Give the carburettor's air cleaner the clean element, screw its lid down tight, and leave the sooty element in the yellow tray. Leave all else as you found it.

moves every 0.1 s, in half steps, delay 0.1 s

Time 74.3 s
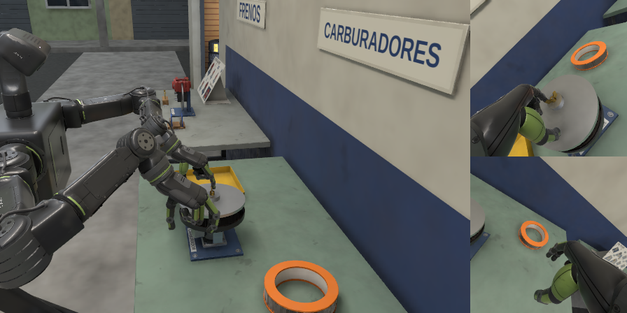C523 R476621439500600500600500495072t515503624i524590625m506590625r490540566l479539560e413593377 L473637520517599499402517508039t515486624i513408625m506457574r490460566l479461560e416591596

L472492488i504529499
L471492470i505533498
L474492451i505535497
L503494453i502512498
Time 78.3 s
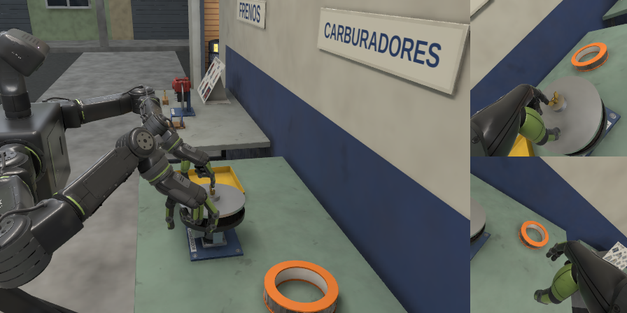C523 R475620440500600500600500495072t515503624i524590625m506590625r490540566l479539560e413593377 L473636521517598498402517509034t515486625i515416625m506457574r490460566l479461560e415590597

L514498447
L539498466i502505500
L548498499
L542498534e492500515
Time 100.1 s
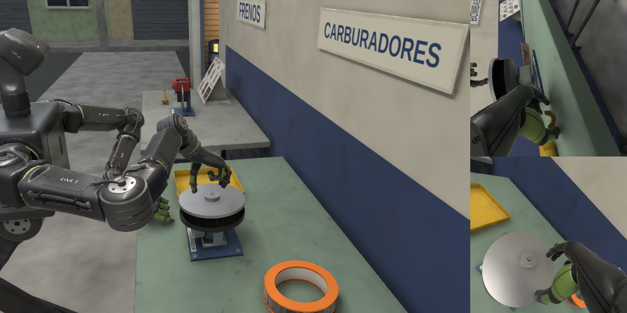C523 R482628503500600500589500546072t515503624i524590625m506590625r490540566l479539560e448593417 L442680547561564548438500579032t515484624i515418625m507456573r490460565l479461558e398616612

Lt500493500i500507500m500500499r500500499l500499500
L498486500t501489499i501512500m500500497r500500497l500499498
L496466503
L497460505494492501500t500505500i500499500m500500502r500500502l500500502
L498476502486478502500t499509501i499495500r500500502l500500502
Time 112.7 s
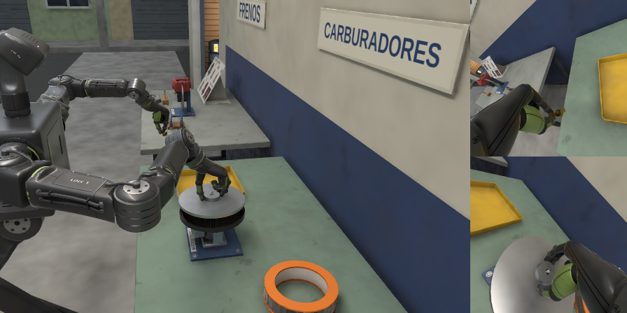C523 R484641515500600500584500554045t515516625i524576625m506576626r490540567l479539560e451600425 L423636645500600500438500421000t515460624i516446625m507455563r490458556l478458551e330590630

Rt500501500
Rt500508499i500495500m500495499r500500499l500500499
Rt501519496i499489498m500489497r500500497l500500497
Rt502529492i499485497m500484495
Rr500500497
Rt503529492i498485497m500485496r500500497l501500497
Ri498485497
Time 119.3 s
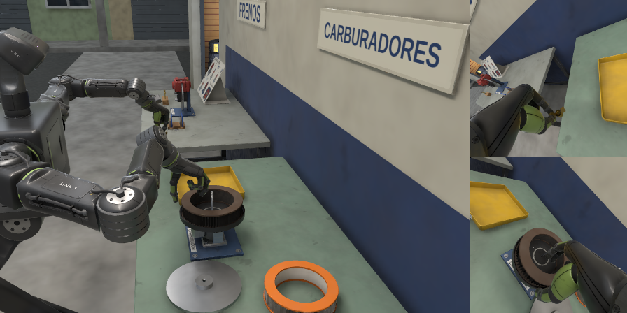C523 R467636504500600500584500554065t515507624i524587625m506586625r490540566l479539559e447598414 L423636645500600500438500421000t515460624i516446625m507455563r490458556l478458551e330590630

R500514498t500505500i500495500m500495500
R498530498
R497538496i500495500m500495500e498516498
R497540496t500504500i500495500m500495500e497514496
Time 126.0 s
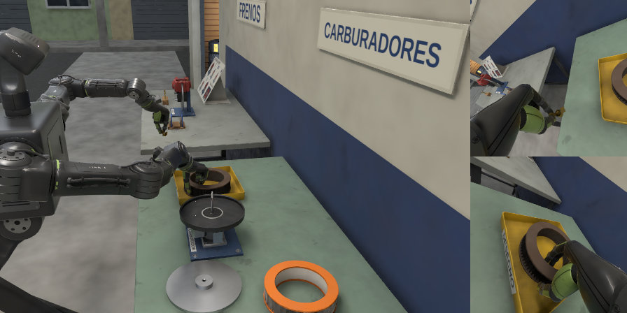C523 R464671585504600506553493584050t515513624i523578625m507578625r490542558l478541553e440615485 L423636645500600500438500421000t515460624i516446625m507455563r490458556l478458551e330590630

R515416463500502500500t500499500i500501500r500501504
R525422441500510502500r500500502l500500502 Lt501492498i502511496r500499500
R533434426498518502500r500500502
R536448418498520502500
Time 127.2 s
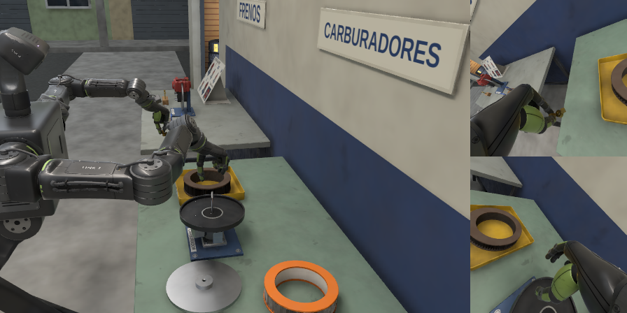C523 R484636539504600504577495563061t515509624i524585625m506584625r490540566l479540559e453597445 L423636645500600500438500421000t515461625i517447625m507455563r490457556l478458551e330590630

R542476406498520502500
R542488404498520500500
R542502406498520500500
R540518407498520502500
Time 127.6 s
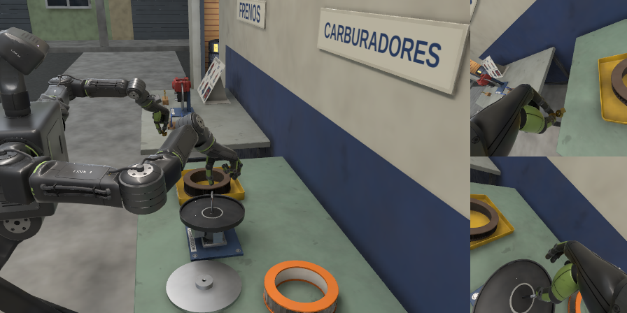C523 R493631519503600503586496551061t515509624i524585625m506584625r490540566l479540559e452594431 L423636645500600500438500421000t515461625i517447625m507455563r490457556l478458551e330590630

R538530409500518502500
R539536411500518500500 Lt501490496i501509496
R539540411498518500500
R539540411498518502500
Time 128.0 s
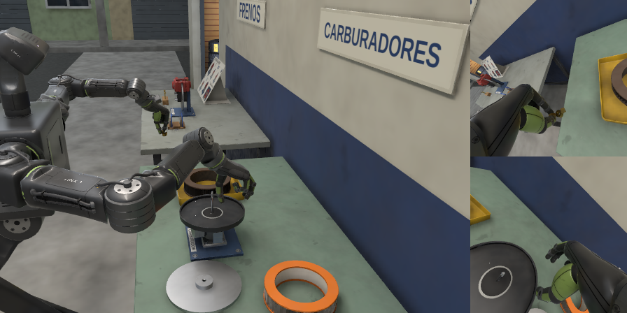C523 R502637499502600502592497538061t515509624i524585625m506584625r490540566l479540559e448597418 L423636645500600500438500421000t515461625i516447625m507455563r490457556l478458551e330590630

R539542411500518502500
R537542413500518500500
R537542413498518500500
R537540413498518500500
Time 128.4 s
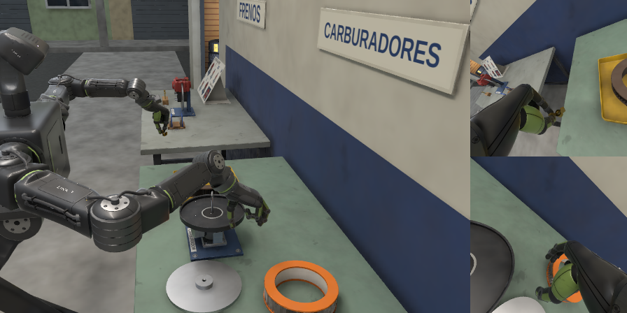C523 R510646480501600502597498525061t515509624i524585625m506584625r490540566l479540559e444601408 L423636645500600500438500421000t515461624i516446625m507455563r490457556l478458551e330590630

R539540411498518500500
R539540413500518500500
R534538418500518500500
R528530433500514500500
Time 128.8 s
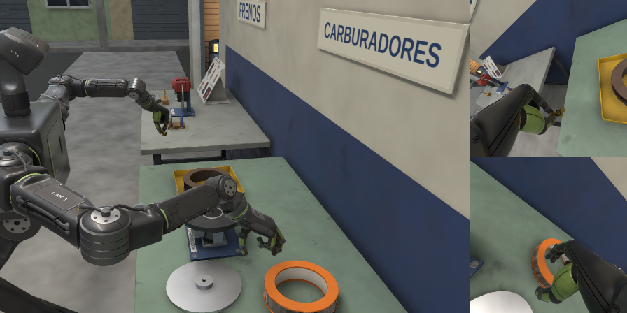C523 R519656461500600501599499512061t515509624i524585625m506584625r490540566l479540559e440604403 L423636645500600500438500421000t515461624i516446625m507455563r490457556l478458551e330590630

R519520453500510500500
R510508476
R503502491
hold
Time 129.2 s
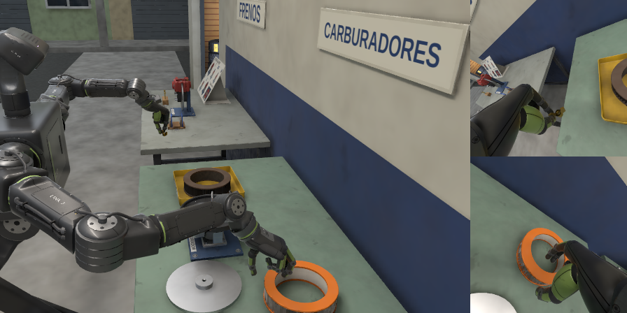C523 R524661450500600501600500504061t515509624i524585625m506584625r490540566l479540559e439606402 L423636645500600500438500421000t515461624i516446625m507455563r490457556l478458551e330590630

hold
hold
hold
R502514498t500506500i500495500m500495500
R504530497
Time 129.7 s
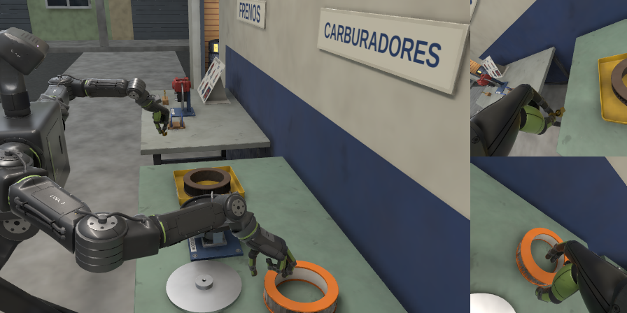C523 R524661450500600501600500504061t515509624i524584625m506584625r490540566l479540559e439606402 L423636645500600500438500421000t515461624i516446625m507455563r490457556l478458551e330590630

R504538497i500495500m500495500
R502538498t500504500i500495500m500495500
R500538498500500500500t500504500i500495500m500495500
R498532498i500495500m500495500
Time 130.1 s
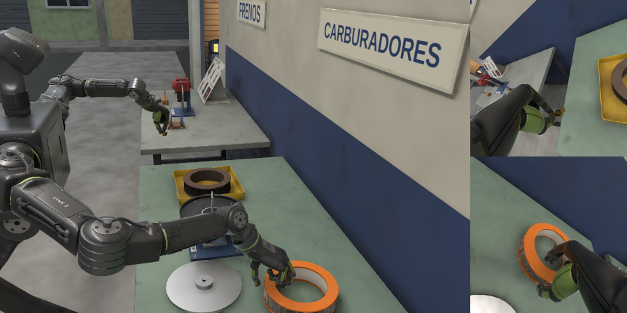C523 R525670450500600500600500504048t515515624i523578625m506578625r490540566l479540559e439609403 L423636645500600500438500421000t515461624i516446625m507455563r490457556l478458551e330590630

R498516498t500504500i500495500m500495500
Rt500504500i500495500m500495500
Ri500495500m500495500
R498498498t500504500i500495500m500495500
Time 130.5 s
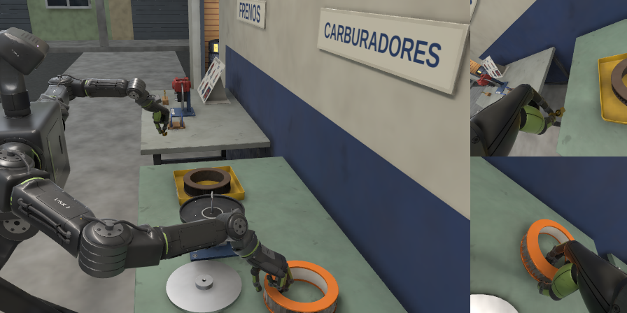C523 R525673450500600500600500504037t515520624i523572625m506571625r490540566l479540559e439611404 L423636645500600500438500421000t515461624i516446625m507455563r490457556l478458551e330590630

Rt500504500i500495500m500495500
Ri500495500m500495500
Rt500504500i500495500m500495500
Rt499504500i500495500m500494500
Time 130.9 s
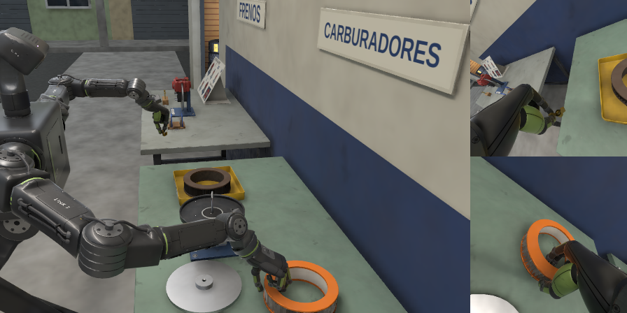C523 R525673450500600500600500504027t516524624i524566626m506566626r490540566l479540559e439611404 L423636645500600500438500421000t515461624i516446625m507455563r490457556l478458551e330590630

Rt499504500i500501500m500494500
Rt500504499i500497499m500497499
Rt501514496i499493497m499494496r500500498l500500498
Rt502523492i498488496m499489494r500500497
Rt503525492i498488496m499488494l501500497
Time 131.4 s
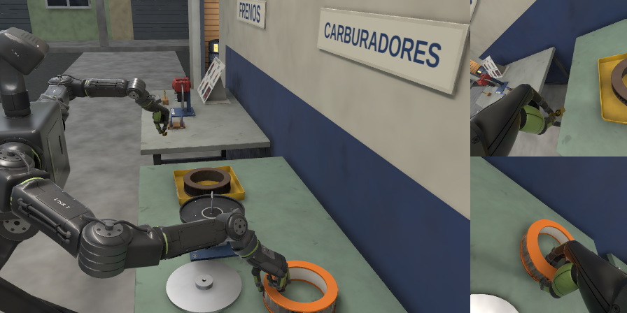C523 R525673450500600500600500504023t515526624i524564625m506563625r490540565l479540558e439611404 L423636645500600500438500421000t515461624i516446625m507455563r490457556l478458551e330590630

Rt503525492i499488497r500500497
R500494498r500500497l501501498
R500482498m500488495l500500498
R496468503i498488496r500500497l500500498
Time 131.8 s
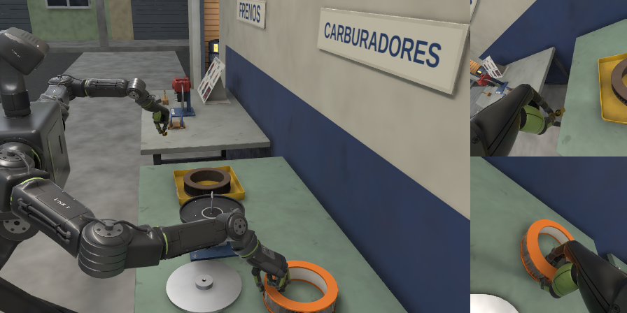C523 R525673450500600500600500504021t515527624i524563625m506563625r490540561l479540555e439611404 L423636645500600500438500421000t515461624i516446625m507455563r490457556l478458551e330590630

R486450512500498500500
R473436522500496500500m499487494r500501497l500501498
R461426534500488498500
R450424542501482496500
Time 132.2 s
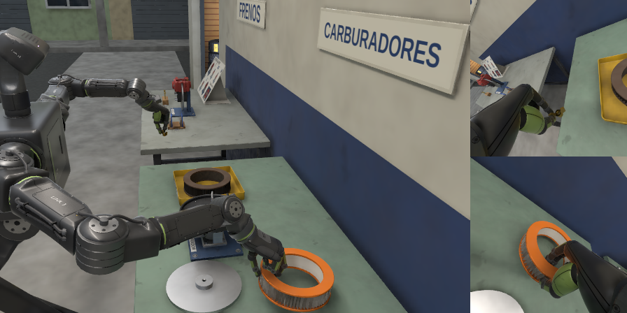C523 R521662454500600500600500506021t516528624i524564626m507563626r490541559l479540553e439607402 L423636645500600500438500421000t515461624i516446625m507455563r490457556l478458551e330590630

R445422549501482496500r500501498l500501498
R443424549502484498500
R443426551502482498500
R443426551502482498500r499501499
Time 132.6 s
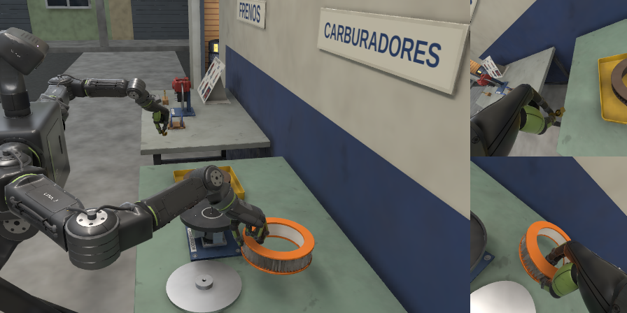C523 R509646465502600501598497520021t516528624i524564626m507563626r490542556l478542551e437601398 L423636645500600500438500421000t515461624i516446625m507455563r490457556l478458551e330590630

R441426552502484498500
R440428554500484498500
R436438557500482498500
R432448559502480498500
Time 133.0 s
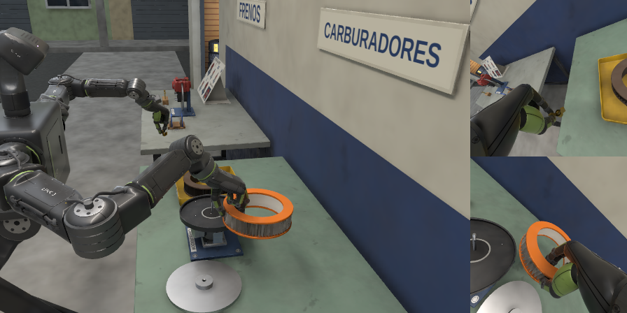C523 R496630477504600501595496532021t515528624i524564626m507563626r490542556l478542551e438596399 L423636645500600500438500421000t515461624i516446625m507455563r490457556l478458551e330590630

R427464564502480498500
R425482566502482498500
R424502569502482500500
R427516564502482498500
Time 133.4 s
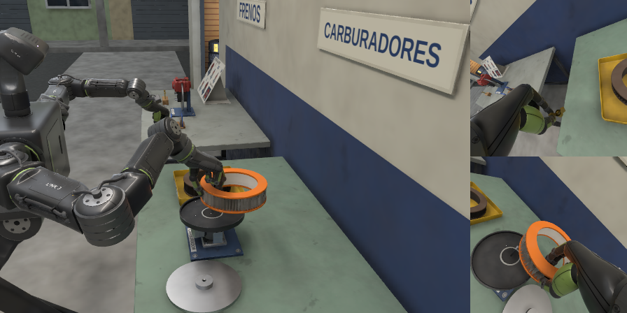C523 R480625492505600503589494546021t515528624i524564626m507563626r490542556l478542551e441593404 L423636645500600500438500421000t515461624i516446625m507455563r490457556l478458551e330590630

R434540557502484498500
R446556545502490500500e515520530
R467556523502494500500
R487546506
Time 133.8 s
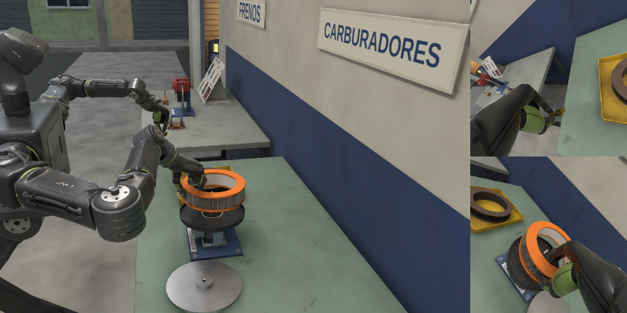C523 R468635504506600503584494554021t515528624i524564626m507563626r490542556l478542551e445596411 L423636645500600500438500421000t515461624i516446625m507455563r490457556l478458551e330590630

R498526498
hold
hold
hold
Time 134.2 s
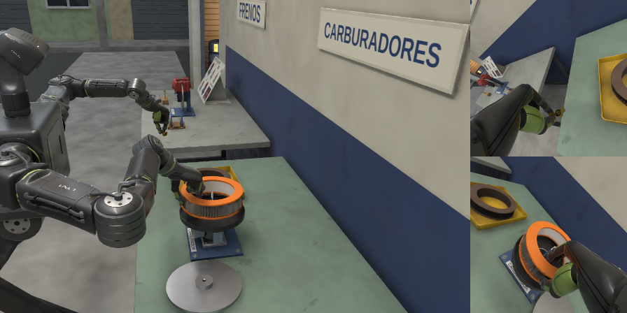C523 R467640504506600504583493555021t515528624i524564626m507563626r490542556l478542551e445599412 L423636645500600500438500421000t515461624i516446625m507455563r490457556l478458551e330590630

R497512496
R497528496
R497530496
R500520498
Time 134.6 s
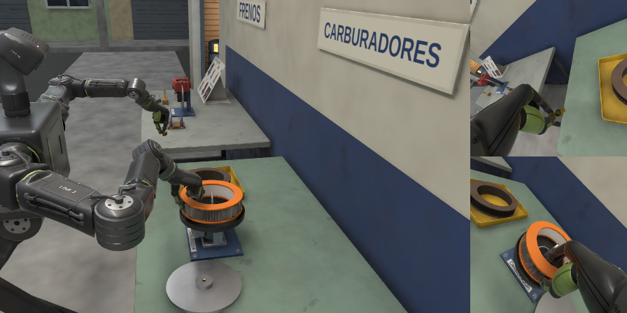C523 R467644504505600503583494555021t515528624i524564626m507563626r490542556l478542551e445601411 L423636645500600500438500421000t515461624i516446625m507455563r490457556l478458551e330590630

R500518498i498487495m498486493r500501500
R498514498502500498500t504523492
R498508498
hold
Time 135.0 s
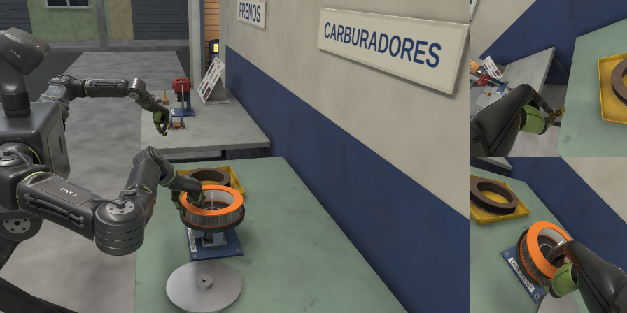C523 R467649504506600504583493555021t516528624i523564625m506563625r490543556l478542551e445604411 L423636645500600500438500421000t515461624i516446625m507455563r490457556l478458551e330590630

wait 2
R499498496500500500500t501512497i499493498m500493497
R499500496t499500500i500499500m500499500
Rt500498500i500502500m500502500
Rt500496500i500504500m500504500
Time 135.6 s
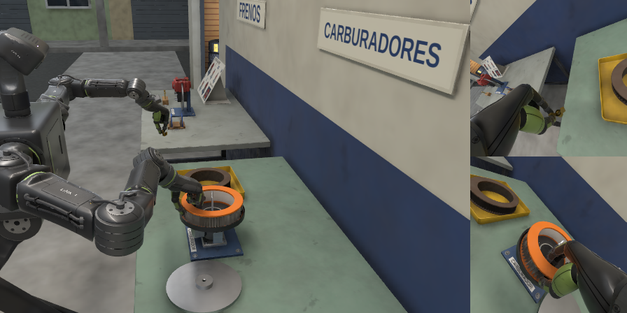C523 R467649504506600504583493555023t516526624i523565626m506564626r490543556l478542551e445604411 L423636645500600500438500421000t515461624i516446625m507455563r490457556l478458551e330590630

R500498498t500490500i500511500m500513500r500499502l500499501
R498492498t500476500i500523500m500523500r500500504l501497503
R498472498t499480500i500522499m500523499r500498506l501498505
R498448498t499487500i500514499m500514499r500499503l500499503
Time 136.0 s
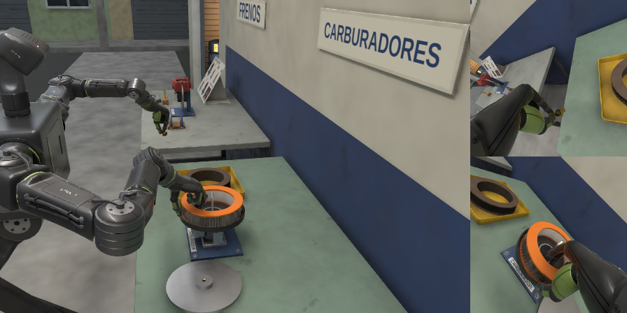C523 R467648504506600504583493555055t516511624i523581626m506581626r490542559l478540553e445604411 L423636645500600500438500421000t515461624i516446625m507455563r490457556l478458551e330590630

R499424494r500497504l500500502
R502410488500502500500r500498503l500500502
R511424466500508502500
R517454443498516502500r500500502
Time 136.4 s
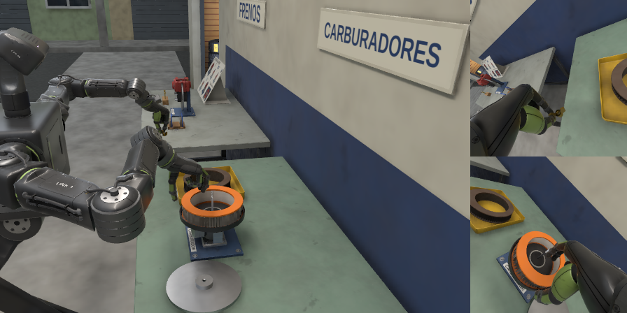C523 R468631502506600504584493554072t515503624i523590625m506590625r490539564l478539556e445596411 L423636645500600500438500421000t515461624i516446625m507455563r490457556l478458551e330590630

R523498426498522502500l501500502
R526536419499524504500r500501501
R526554419499524504500r500501501
R526558419499522504500l500500501
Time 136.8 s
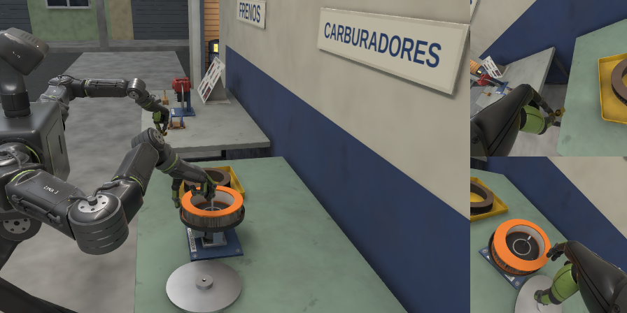C523 R473633486504600502592496539072t515503624i523590625m506590625r490540565l479539558e439595401 L423636645500600500438500421000t515461624i516446625m507455563r490457556l478458551e330590630

R524560421499522504500l500500501
R524562421498524502500
R523566428498524502500
R520574436498522502500
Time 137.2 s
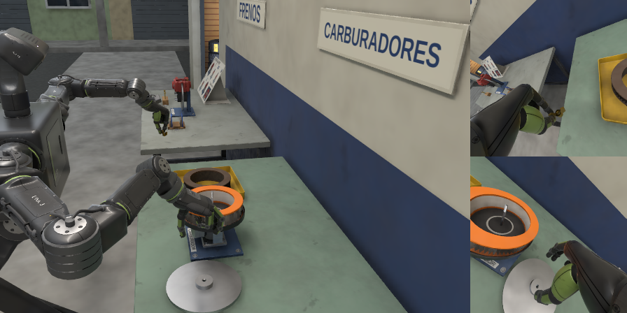C523 R478647469501600501598499522072t515503624i523590625m506590625r490540566l479539559e431600391 L423636645500600500438500421000t515461624i516446625m507455563r490457556l478458551e330590630

R513582453498512502500
R508584470500504500500
R504572485
R499552496e500512502
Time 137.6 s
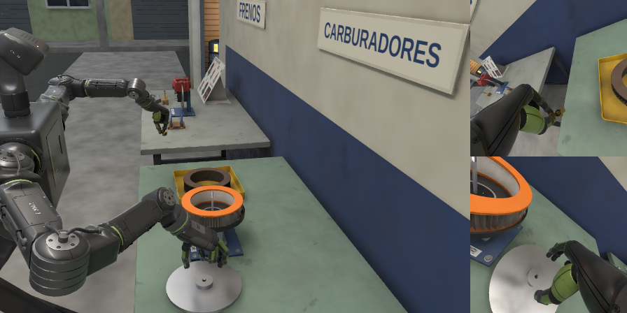C523 R481665460500600500599500514072t515503624i523590625m506590625r490540566l479539559e426606387 L423636645500600500438500421000t515461624i516446625m507455563r490457556l478458551e330590630

R498528498
hold
hold
hold
R500500500t500503500i500497500m500499500
